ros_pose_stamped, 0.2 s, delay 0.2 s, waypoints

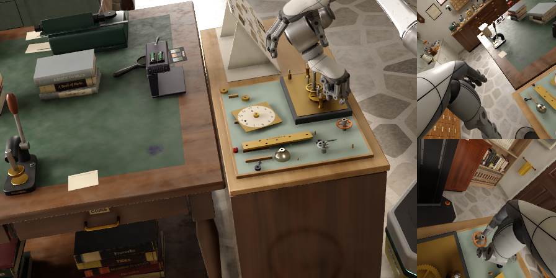R 489 12 106, -1 0 -100, -68 73 0, 14, tips 15 29 134, 17 72 136, 7 47 81, -11 43 71. L 633 238 435, 0 0 -100, -100 0 0, 104, tips 9 10 133, 25 -112 135, 6 -113 135, -11 -113 131. Base. Camera 861 1533 1172, 1 -80 -60, -99 8 -13
right_pose: {position: {x: 0.4892, y: 0.0123, z: 0.1061}, orientation: {x: 0.364, y: -0.931, z: 0.000, w: 0.005}}
right_gripper: {position: 0.0137}
right_thumb: {thumb_x: 0.0151, thumb_y: 0.0294, thumb_z: 0.1343}
right_index: {index_x: 0.0168, index_y: 0.0715, index_z: 0.1357}
right_middle: {middle_x: 0.0066, middle_y: 0.0470, middle_z: 0.0805}
right_ring: {ring_x: -0.0110, ring_y: 0.0431, ring_z: 0.0714}
left_pose: {position: {x: 0.6331, y: 0.2378, z: 0.4347}, orientation: {x: 0.707, y: -0.707, z: -0.001, w: 0.001}}
left_gripper: {position: 0.1037}
left_thumb: {thumb_x: 0.0088, thumb_y: 0.0100, thumb_z: 0.1331}
left_index: {index_x: 0.0249, index_y: -0.1125, index_z: 0.1348}
left_middle: {middle_x: 0.0065, middle_y: -0.1126, middle_z: 0.1353}
left_ring: {ring_x: -0.0113, ring_y: -0.1133, ring_z: 0.1313}
base: {forward: 0.0000, left: 0.0000, turn_left: 0.000}

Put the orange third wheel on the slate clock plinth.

right_pose: {position: {x: 0.4809, y: 0.0518, z: 0.0865}, orientation: {x: 0.348, y: -0.937, z: -0.002, w: 0.002}}
right_gripper: {position: 0.0134}
right_thumb: {thumb_x: 0.0150, thumb_y: 0.0297, thumb_z: 0.1343}
right_index: {index_x: 0.0162, index_y: 0.0711, index_z: 0.1357}
right_middle: {middle_x: 0.0065, middle_y: 0.0468, middle_z: 0.0803}
right_ring: {ring_x: -0.0110, ring_y: 0.0431, ring_z: 0.0707}
left_pose: {position: {x: 0.6334, y: 0.2379, z: 0.4344}, orientation: {x: 0.707, y: -0.707, z: -0.001, w: 0.001}}
